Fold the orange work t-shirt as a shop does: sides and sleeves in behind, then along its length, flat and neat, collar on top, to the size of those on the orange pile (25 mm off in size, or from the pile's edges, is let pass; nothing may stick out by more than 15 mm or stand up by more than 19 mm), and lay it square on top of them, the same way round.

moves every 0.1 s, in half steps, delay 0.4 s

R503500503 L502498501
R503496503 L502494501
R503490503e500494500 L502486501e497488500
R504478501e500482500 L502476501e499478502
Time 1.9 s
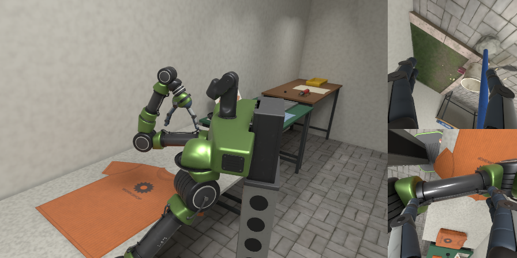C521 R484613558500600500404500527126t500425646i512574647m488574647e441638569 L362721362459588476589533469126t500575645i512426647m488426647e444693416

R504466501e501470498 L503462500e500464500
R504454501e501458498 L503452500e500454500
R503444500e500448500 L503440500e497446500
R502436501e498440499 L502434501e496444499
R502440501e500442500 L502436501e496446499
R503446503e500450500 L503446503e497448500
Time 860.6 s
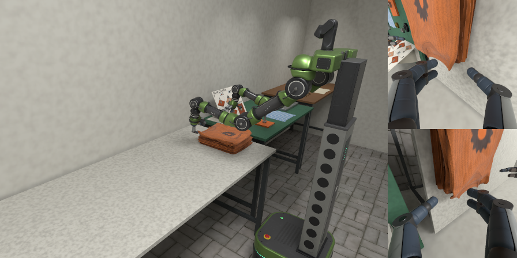C521 R566678793453575454462436433055t500463645i512536647m488536647e651637750 L511678719529575559448565445056t500537646i512464647m488464647e577639652

R504478483519476490500 L520478501484524515500
R504478483520476489500 L521478503484524515500
R504480480520474489500 L523480501484526515500
R504480480520474489500 L524480502483526517500
R504482477520474489500 L524482502483526517500
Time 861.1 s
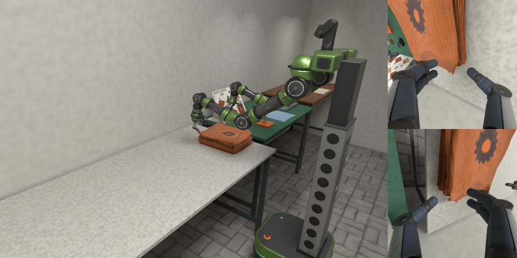C521 R567674791465583457471447420055t500463645i512536647m488536647e648636748 L514674719530583546433553448056t500537646i512464647m488464647e579639655

R506482478520474489500 L526482504483526517500
R505482476520472489500t500501500m500499500 L527484502483528517500t500499500i500501500m500501500
R505484476521470491500 L527484502486530517500
R505484473520468496500i500499500 L527484502488530516500
R505486473518468497500 L529484504491530516500
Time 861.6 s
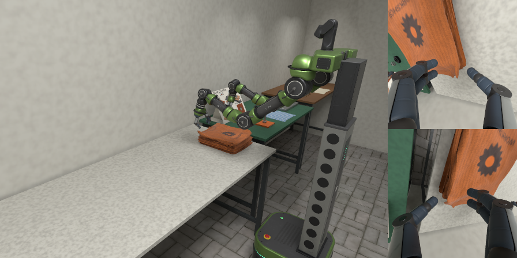C521 R568671788479591465483462409055t500463645i512536647m488536647e645636744 L518671720527591530419538456056t500537646i512464647m488464647e582639659

R505486473517468499500 L530486502493532515500t500499500i500501500m500501500
R506488471517470499500t500501500 L531488503493532515500
R505488470517470499500m500499500 L531488503493532515500t500499500
R505488467517470499500i500499500 L532488506494530516500
R505490467515470497500 L532490506494530516500t500499500i500501500m500501500
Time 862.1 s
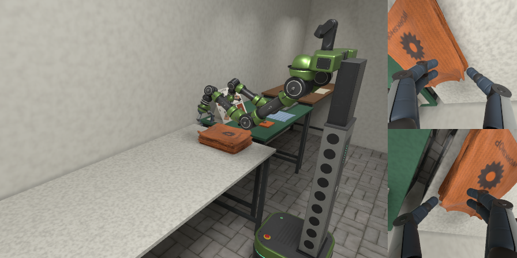C521 R569668783491597476502476403054t500464645i512535647m488535647e644639738 L523668720520597516407524472055t500536646i512465647m488465647e587642661

R505490467515470497500t500501500m500499500 L532490506495528515500
R503490469514472499500 L532492506494528513500
R505492467514472499500i500499500 L532492506494526513500m500501500
R505494470514474499500 L532492506494526513500
R505494470513474498500 L530494505495526512500
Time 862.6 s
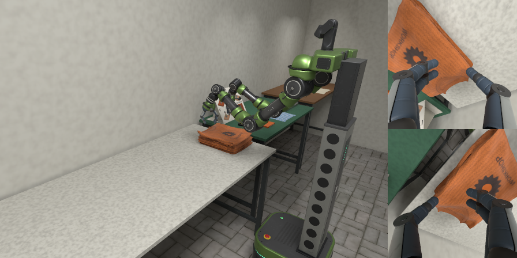C521 R569665777497599487523488404053t500464646i512534647m488534647e646644732 L529665721512599507401512493053t500535646i512466647m488465647e594646662

R504494471511478499500 L527494505496524510500
R504496480508484499500 L521496503496516507500
hold
hold
R501498498
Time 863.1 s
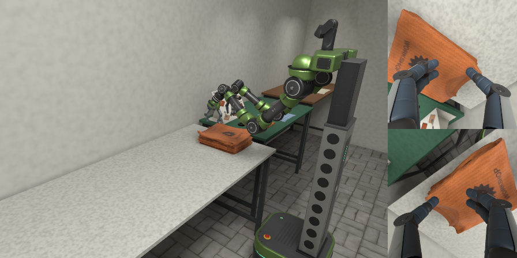C521 R570664770500600498544498410051t500465646i512534647m488534647e649648725 L536664723502600501401502514052t500535646i512466647m488466647e600650661

hold
hold
R477516512498500499500 L477516520500500497500
R451534526497500497500 L453534542497500495500
R435548536495500496500 L436548556495500493500
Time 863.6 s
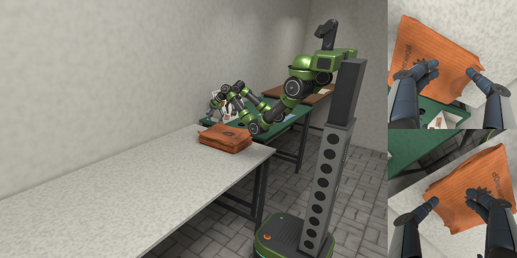C521 R570664768500600501549501413051t500465646i512534647m488534647e650649724 L537664723499600500402500519052t500535646i512466647m488466647e602651661

R432554536495500496500 L435552557495500493500
R438554531495500496500 L440552551497500495500
R447552528497500497500 L449550543497500495500
R456550523498500496500 L457550537497500495500
R463550518498500496500 L465552531497500495500
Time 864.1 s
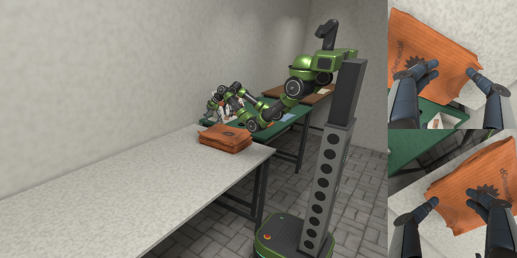C521 R562669773502600499549498413051t500465646i512534647m488534647e644643728 L530669730503600498402503519052t500535646i512466647m488466647e596644666

R474550512497500497500 L475552523497500495500
R482552508497502497500 L483554514497500495500
R493556505 L492558506
R499558502498500499500 L499560502
R503554500 L503556497
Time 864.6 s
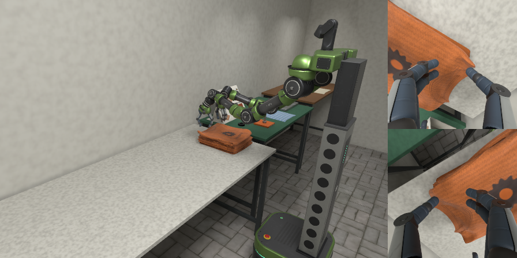C521 R552681778506600496548494413051t500465646i512534647m488534647e636634731 L520681738508600494402509519052t500535646i512466647m488466647e588633673

R504544498 L503546497
R504528498 L503530497
R504510498 L503512497
R504492498 L501490498500500500500
R504478498 L503474497
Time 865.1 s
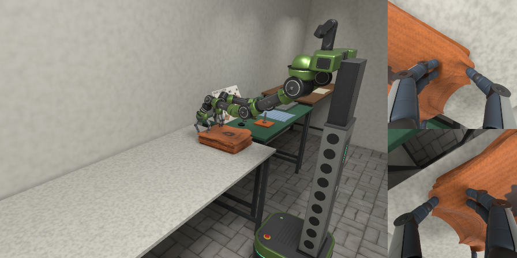C521 R550692779507600494548491413051t500465646i512534647m488534647e634631733 L518692740510599493402511519052t500535646i512466647m488466647e586629675

R503464500 L501458498
R505456497 L508452497
R522462487503500503500 L537458487503500505500
R542472476505500507500 L572472475506500508500
R563484467508500509500 L602486464509500513500
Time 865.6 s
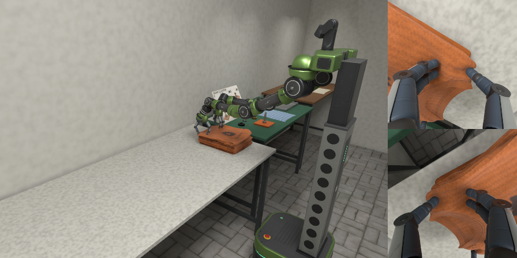C521 R550694779507600494548492413051t500466645i512533647m488534647e634631733 L518694740510599493402511519052t500535646i512466647m488466647e586629675

R572488462508500512500 L619488460511500515500
R563502467508500509500 L601502466509500513500
R538522480 L564522478
R515540492 L526540491
R501548498 L507548498
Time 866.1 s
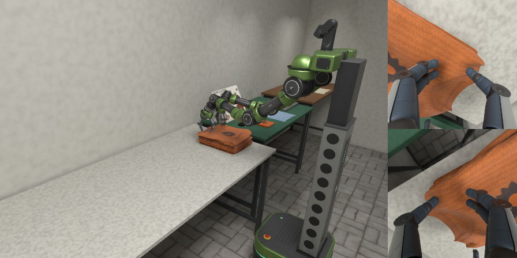C521 R555687776504600497548495413051t500466645i512533647m488534647e641640729 L526687737506600496402507519052t500535646i512466647m488467647e595641669

R498540499 L501540498
hold
R504500495 L503500497
R503484497 L503486497i500501500
R501472498 L501474498
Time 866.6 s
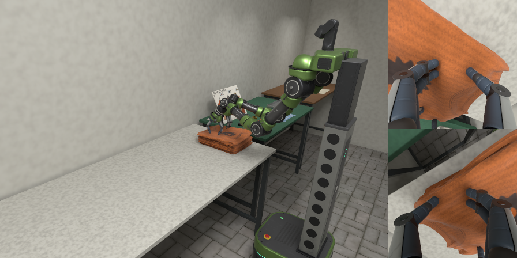C521 R562692773500600500548500412051t500466645i512533647m488534647e650650725 L539692733500600500402500519052t500535646i512466647m488467647e606653660

R500460500 L501464498
R519460484 L506462484
R546468463 L516470461
R571480442 L523480440
R582486433 L528488431
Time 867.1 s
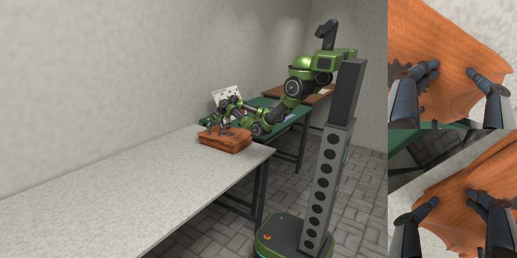C521 R562693772500600500548500412050t500466645i512533647m488533647e650650725 L539692733500600500402500519051t500535646i512467647m488467647e606653660

R568502445 L523502443
R540522466 L513522466
R516540487 L505538485
R504548498 L500546497
R502540501 L501540498
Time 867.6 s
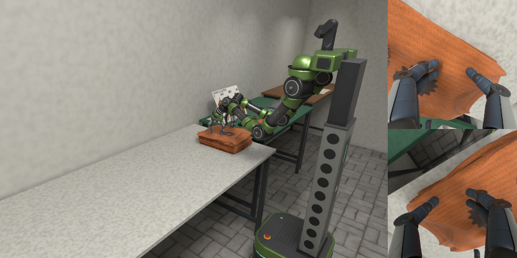C521 R571687765500600500548500412051t500466645i512533647m488533647e658656720 L542687725500600501402500520051t500535646i512467647m488467647e608657655

hold
R503504497 L504504498
R503492497 L501492498
R501478498 L500478500i500499500
R502462501 L500460500
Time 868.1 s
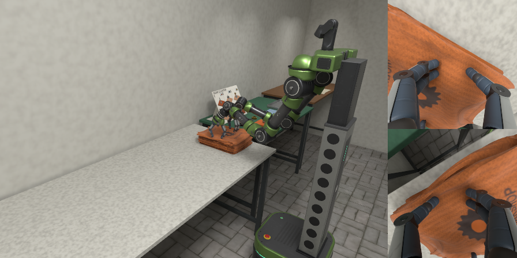C521 R576694761500600500548500413050t500466645i512533647m488533647e664659717 L543694721500600500402500520051t500535646i512467647m488467647e611659650

R503460500i500502500 L501458498
Ri500501500
hold
hold
hold
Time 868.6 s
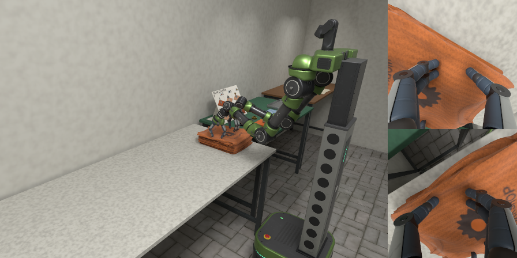C521 R576690761500600500548500412051t500465645i512533647m488533647e663659717 L543691721500600500402500519051t500535646i512467647m488467647e610659651

R500498500
hold
hold
R500498500
hold
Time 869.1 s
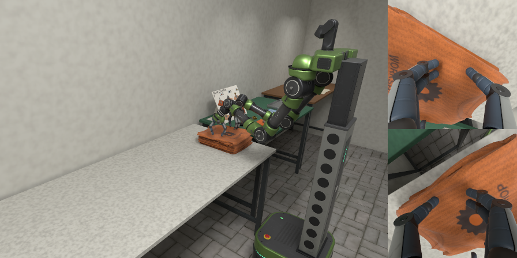C521 R576688761500600500548500412051t500465645i512534647m488533647e663659718 L544688721500600500402500519051t500535646i512467647m488467647e610659651

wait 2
R505498497 L507498495
R527494481 L531494479
R551492462 L558490460
R567490450 L577490448
R570492447 L580490445
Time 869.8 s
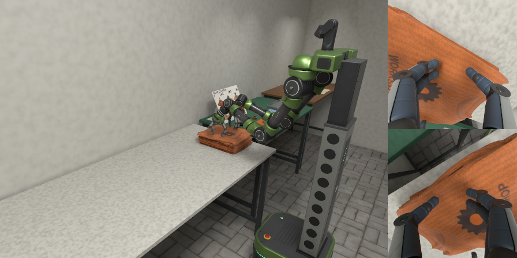C521 R576688761500600500548500412051t500465645i512534647m488533647e662659718 L544688721500600500402500519051t500535646i512467647m488467647e610659651

R563494451 L572494451
R552496461 L559496459498498499500
R539498470 L543498469
R525500480 L530500478
R516508487 L518508489
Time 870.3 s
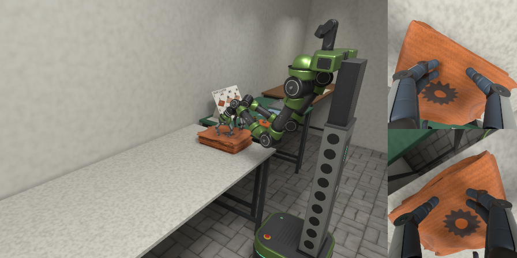C521 R587687753500600500548501413051t500465645i512534647m488533647e671663714 L556687713500600501402499519051t500535646i512467647m488467647e617663644

R508518494 L510518495
R504530498 L504530498
R501540498 L501538498
R501538498 L501538498
R501532498 L503532497
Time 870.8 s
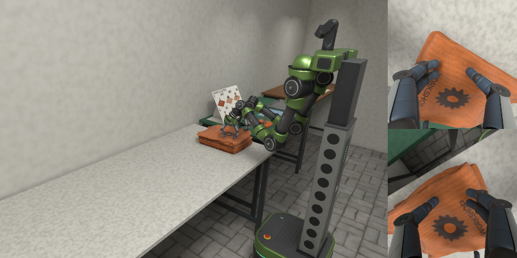C521 R593688748500600500548500412051t500465645i512534647m488533647e678666710 L563688708500600500402500519051t500535646i512467647m488467647e623666637

R503520497499500502500 L503520497
R505512497 L505512497
R508508497 L508506494
R510506495 L512504492
R512504492 L513504491t500499499m500498500
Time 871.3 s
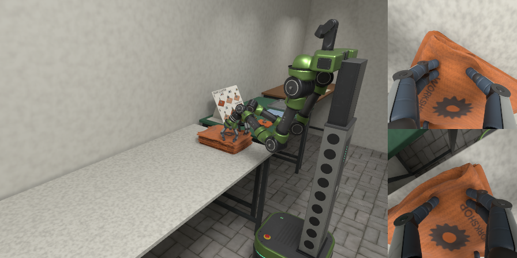C521 R593694748500600500548500412051t500466645i512534647m488533647e680666710 L563694708500600500402500519051t500535646i512467646m488467647e624667636

R513504491 L515504489
R513504491 L513504491i500497501m500497501
R512504492m500503500 L511502491t500499500m500496501
Rt500502500 Li500497501
L505500497i500497501
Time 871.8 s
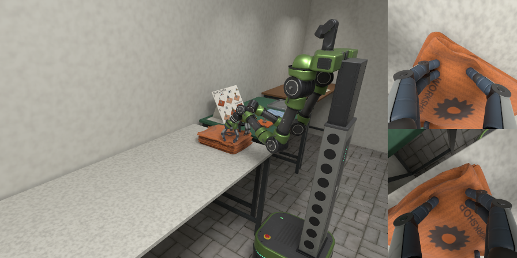C521 R594694747499600500548500412050t500465645i512532646m488532646e682667709 L565695706500600500402500519049t500535645i512469646m488469646e625667634

R504496498m500503501 L504492498m500496500
R503484497t500503500i500502501m500503501 L504482498t500499500
R503464497m500503501 L504462501i500498500
R501448496 L504448501i500499500m500498501
R500456497m500499500 L503456503i500501499m500501500
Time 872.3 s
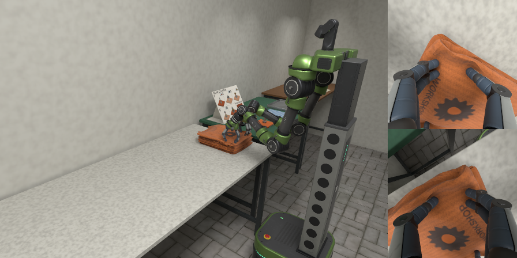C521 R595695746499600500548500412051t500464646i512532646m488533646e683667709 L566695706500600500402500519050t500535645i512467647m488468646e626668633

Rt500499500i500499500 L503476500m500502500
R501492498
R501496498
Lm500501500
hold
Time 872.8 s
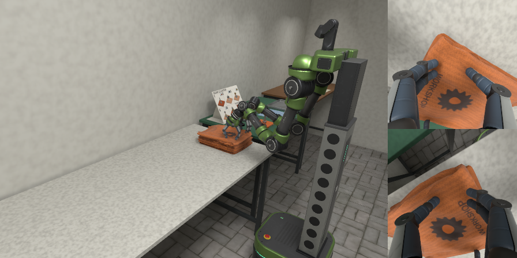C521 R595688746500600499548500412050t500467646i512534647m488535647e681667709 L567687706500600500402500519052t500534645i512466647m488465647e625667635

hold
hold
L500500500
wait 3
R516494509505500504500 L494494482503500505500
R530492518509500511500 L488490465506500511500
R537490524511500515500 L484490454511500515500
